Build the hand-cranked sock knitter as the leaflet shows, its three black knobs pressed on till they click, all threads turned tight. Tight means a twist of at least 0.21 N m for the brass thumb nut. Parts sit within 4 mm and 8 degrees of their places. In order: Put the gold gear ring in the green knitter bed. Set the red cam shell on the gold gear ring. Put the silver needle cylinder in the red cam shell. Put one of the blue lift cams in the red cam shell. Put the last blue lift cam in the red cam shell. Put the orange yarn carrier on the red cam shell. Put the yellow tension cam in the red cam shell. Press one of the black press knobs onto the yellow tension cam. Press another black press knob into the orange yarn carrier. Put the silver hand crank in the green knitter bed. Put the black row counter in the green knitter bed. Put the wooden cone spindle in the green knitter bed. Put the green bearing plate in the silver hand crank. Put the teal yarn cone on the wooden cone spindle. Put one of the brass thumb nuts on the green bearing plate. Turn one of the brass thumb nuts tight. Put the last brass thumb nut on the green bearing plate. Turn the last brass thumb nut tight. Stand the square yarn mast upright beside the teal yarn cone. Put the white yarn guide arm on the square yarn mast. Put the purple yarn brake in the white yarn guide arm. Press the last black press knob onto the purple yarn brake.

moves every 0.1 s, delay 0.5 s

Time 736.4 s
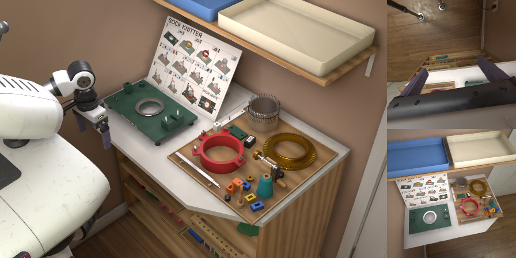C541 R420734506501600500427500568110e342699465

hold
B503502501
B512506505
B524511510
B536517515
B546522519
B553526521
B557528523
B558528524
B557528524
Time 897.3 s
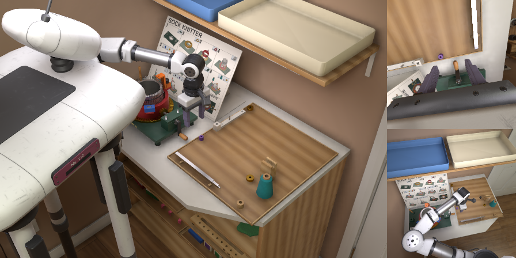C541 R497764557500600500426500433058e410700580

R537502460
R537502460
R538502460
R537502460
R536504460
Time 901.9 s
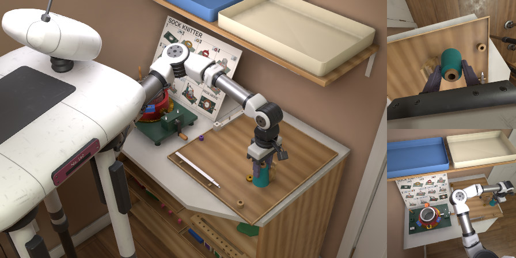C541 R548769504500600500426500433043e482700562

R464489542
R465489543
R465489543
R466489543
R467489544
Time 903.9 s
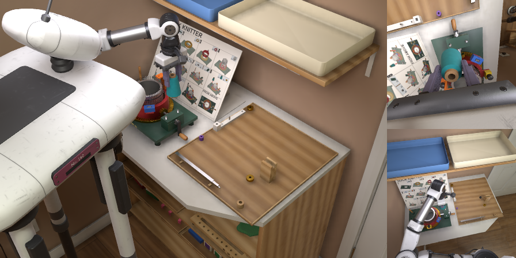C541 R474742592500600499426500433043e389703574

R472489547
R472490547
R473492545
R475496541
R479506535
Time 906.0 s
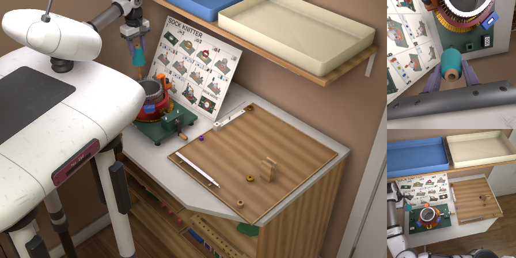C541 R438745646499600500426500433043e387705574

hold
hold
R500509500
R500519500
R500524500
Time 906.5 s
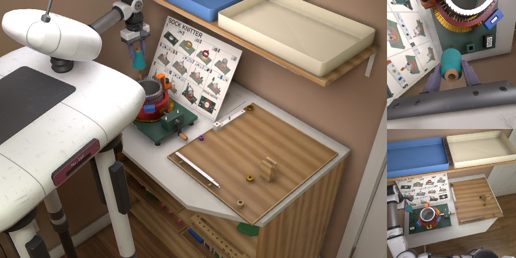C541 R438749646499600500426500433043e386707574

R500524500
R500523500
R500522500
R500519500
R500514500
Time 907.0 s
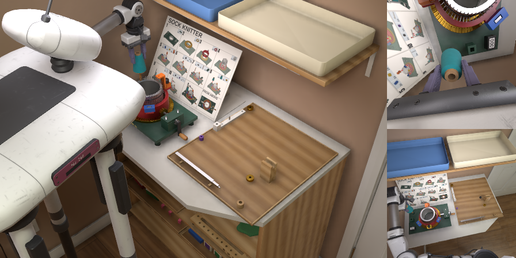C541 R438754646499600500426500433043e385709574

R500508500
R499506500
hold
R500501500
hold
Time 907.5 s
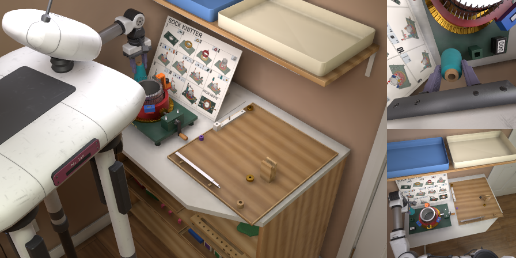C541 R438766646499600500426500433043e384715574

hold
R500501500500500500510
R500501500500500500508
hold
hold
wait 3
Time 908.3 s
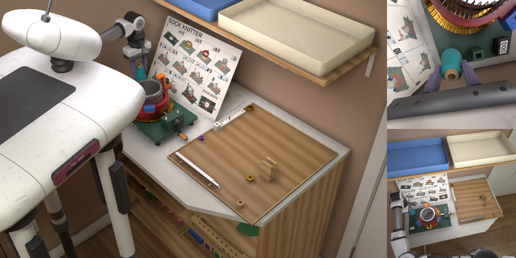C541 R438768646499600500426500433043e383716574

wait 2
R500491500
R500481500
R500474500500499500500
R501470500500497500500
R503463497500495500500
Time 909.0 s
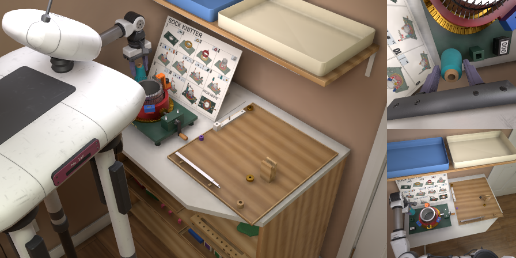C541 R438768646499600500426500433051e383717574

R506459491500493500494
R515466479500492500500
R525478467500492500500
R531493459500492501500
R532504456499491500494
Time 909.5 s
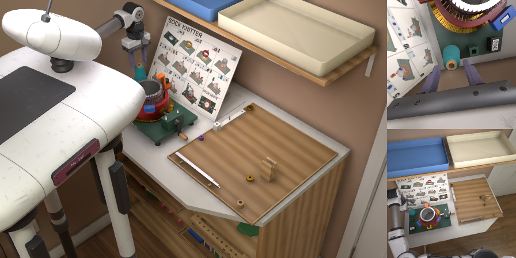C541 R438756646499600500428500431051e384712574

R533511456499491500500
R533512456500491500500
R533512456500491500500
R533511456499491499500
R533511457499492499500
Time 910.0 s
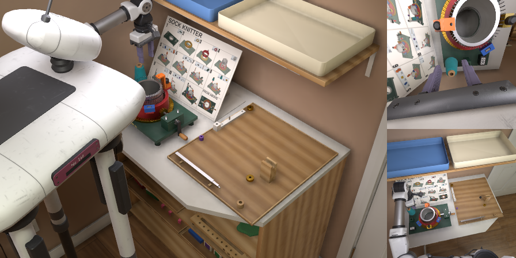C541 R450744631499600501439500421040e384703572

R533511457499492500497
R533512456500491500500
R533512456500491500500
R532511457500491499500
R532511457499491499500
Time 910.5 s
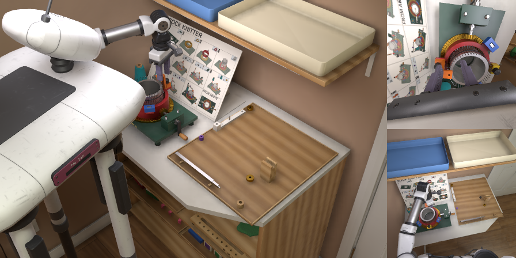C541 R468750609499600500453500412039e385702572

R532511456499491500500
R533511456500491500500
R533511457500491500500
R532511457500492500500
R533511457500492499500
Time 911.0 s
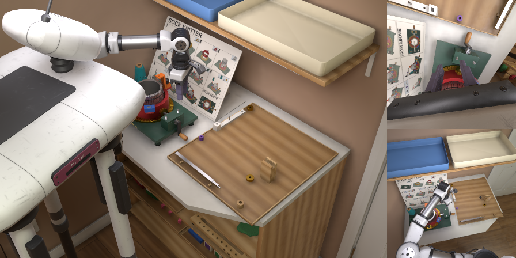C541 R486756586499600501467500406036e395700576

R533511457500491499500e544509506
R533511457500491499500e547518506
R533512457499491500500e549513502
R533511457500491500500e551503495
R533511457500491500500
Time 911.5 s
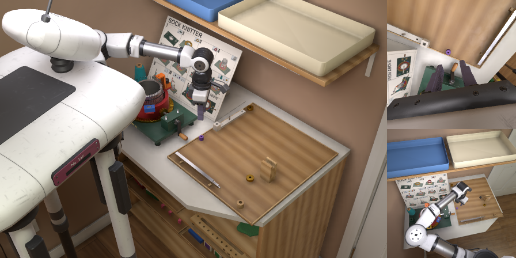C541 R504762563499600500482500402036e414697580

R533511456500491499500
R533512457500491499500
R531515458500492499500
R529520461500492500500
R523526470500492500500
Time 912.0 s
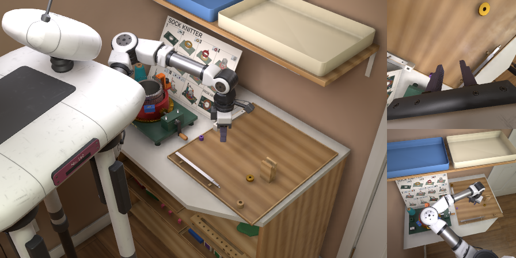C541 R522768541499600500499500400036e439701581

R517528479500493499500
R509526488499495499500
R504521495500497499500
R501512498
hold
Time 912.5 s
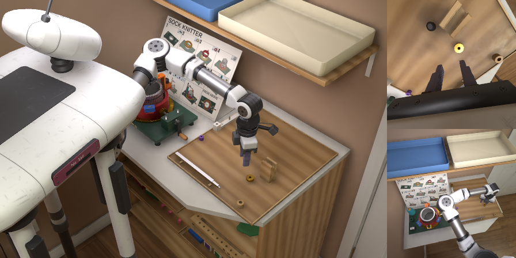C541 R539777519499600500514500401036e466702573

hold
hold
R500506501
R500513502499499500500
R500513502
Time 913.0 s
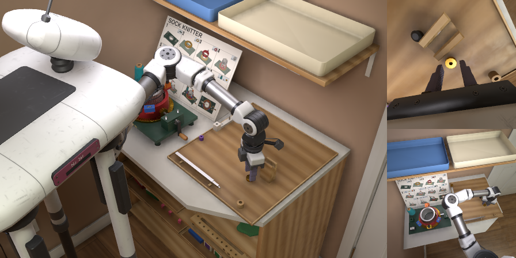C541 R543787515500600500521500402036e474708570

R500509501
R500506500
R500504500
hold
hold
R500500500500500500464
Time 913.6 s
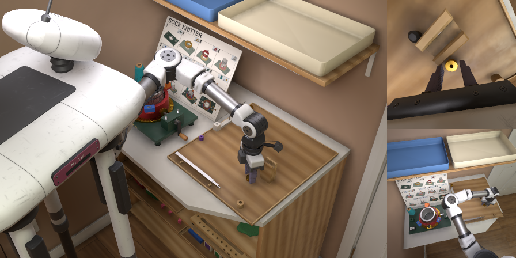C541 R543791515500600499522499402036e474710571

hold
hold
hold
hold
hold
hold
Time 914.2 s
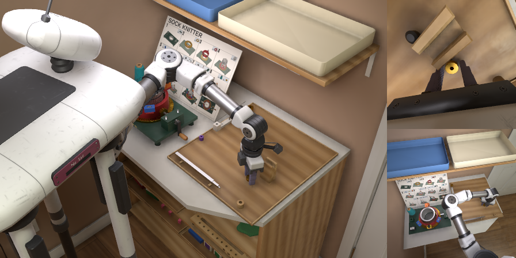C541 R543793516500600499522499402036e474711571

hold
R500494500500498500500
R499488501500496500500
R495483505500491500500
R489482510500485501500
R481480517500478501500
R473480523500473500500
R466482529501469500500
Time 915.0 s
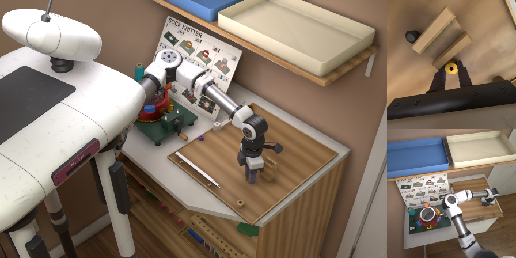C541 R543792516500600499523499403025e474711571

R463485531501467501500e454487515
R462487532500467501500e451502517
R462487533500467501500e448503515
R462487533500466500500
R463487532500466500500e446497506
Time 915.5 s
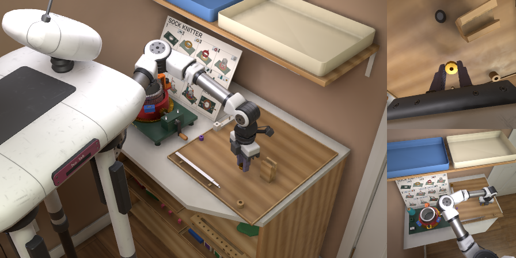C541 R535782522500600499552499414025e464703575

R463487532500466501500e446505505
R462487533500467501500e446502500
R462487532500467501500
R462487532501466501500
R463487532500466501500e449505491
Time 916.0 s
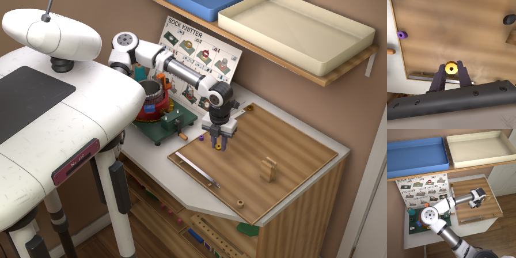C541 R515775539500600500592499460025e436699581

R463487533500467500500e451510489
R464489532500468500500e455503485
R466490529501470501500
R470492526500473501500
R474496523500477501500
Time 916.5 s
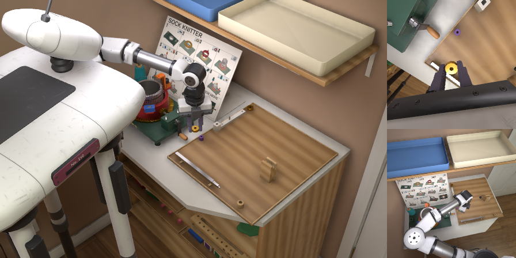C541 R494768555500600500598500521025e407697579

R479503518500481500500
R485509513501484500500
R492512507500491500500
R498512502500497500500
R500508500
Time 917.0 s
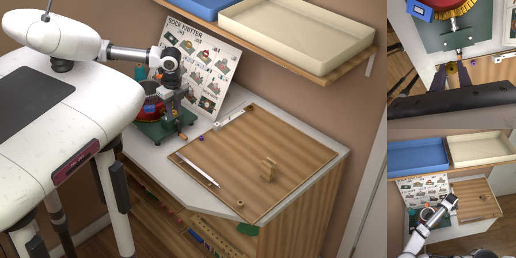C541 R475762571500600500571500570025e385698570

hold
hold
R501504500501500501500
R501508500502500501500
R501509500
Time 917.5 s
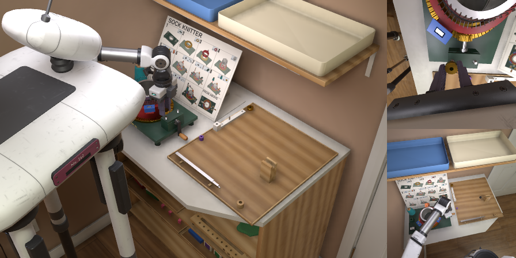C541 R468766576500600499553500585025e379699567

R501507500
R501506500
R500506500
R500504500
hold
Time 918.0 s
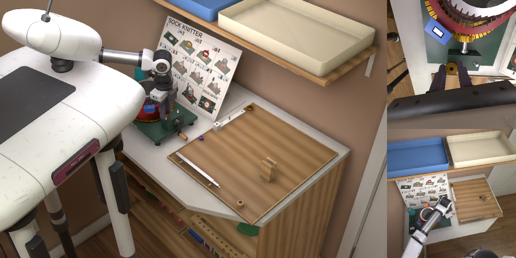C541 R469769576499600501553499585025e380699567

hold
R500503500500523500500e500512503
R500503500500546501500
R500503500500557501500
R500503500499558501500
R500503500499558501500
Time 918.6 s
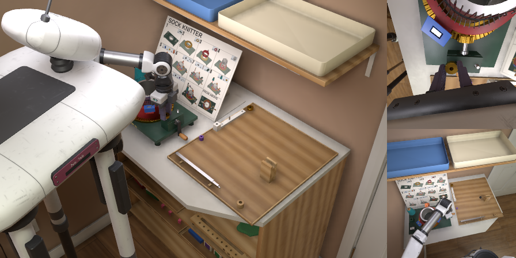C541 R469771577499600502553499585025e380700568

R500503500499559502500
R500503500499559502500
R500503500499558502500
R500502500500558502500
R500502500500559502500e501515504
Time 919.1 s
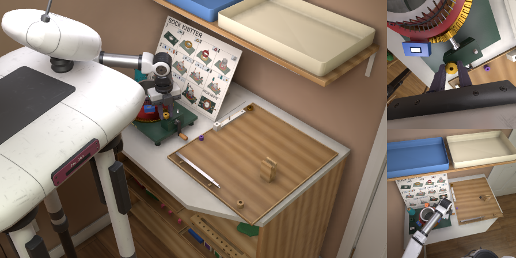C541 R469771577500600502596499527025e379706569

R500502500500559502500
R500502500499558502500
R500502500499558502500
R500502500500558501500
R500502500499559501500
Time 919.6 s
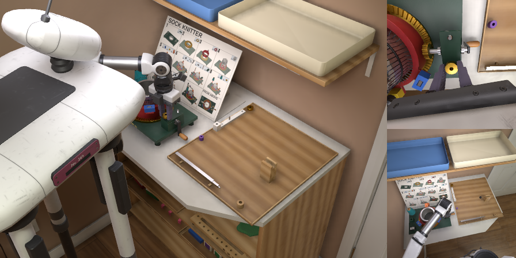C541 R469771576500600502572501431025e378712571

R500502500499559502500
R500502500500558502500
R500502500499558501500
R500502500499558502500
R500502500499559502500e502510502
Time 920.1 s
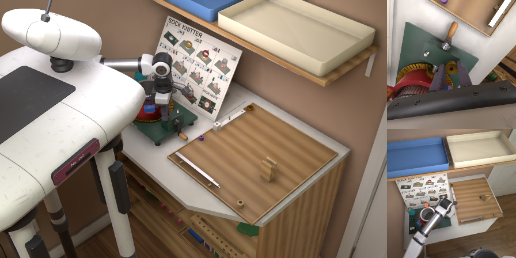C541 R469771576500600502476502403025e379718572

R500502500499559502500
R500502500499558502500
R500502500500558502500
R500502500500558502500e502489500
R500501500500559502500
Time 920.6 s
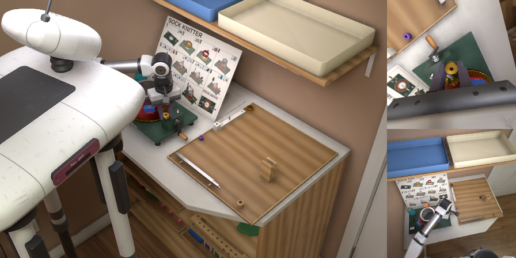C541 R469771576500600502404501472025e379722572

R500502500500555502510
R500501500500535502508
hold
hold
hold
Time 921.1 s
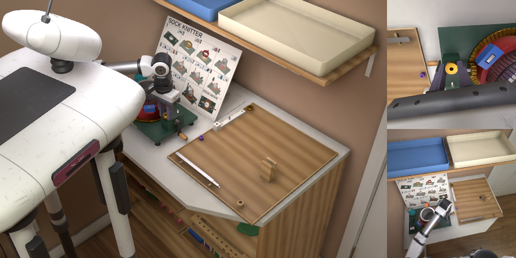C541 R469772576500600502428499569025e379724572

hold
hold
hold
R500500500500477500500
R500500500500454499500
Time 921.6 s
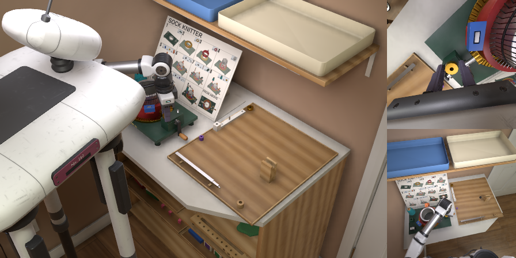C541 R469772576500600502472498596033e379724573

R500500500501444499500
R500500500501443499500
R500500500501442499500
R500501500500442499500
R500500500500442499500
R500500500501442499500
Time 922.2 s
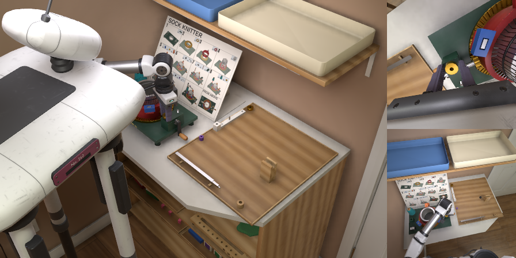C541 R469772576499600501443498582033e379722573

R500500500501443499500
R500500500501443499500
R500500500500442499500e499492498
R500500500500442499500
R500500500501442499500
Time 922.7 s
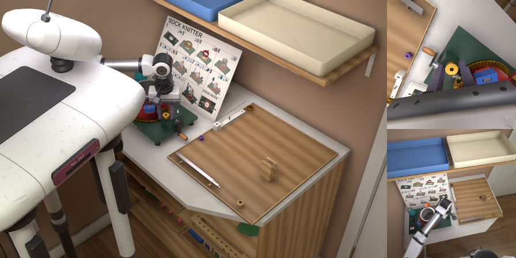C541 R469772576499600502400499492033e379717572

R500500500501443499500
R500500500501443499500
R500500500501442499500e500490498
R500500500500442499500
R500500500500443499500
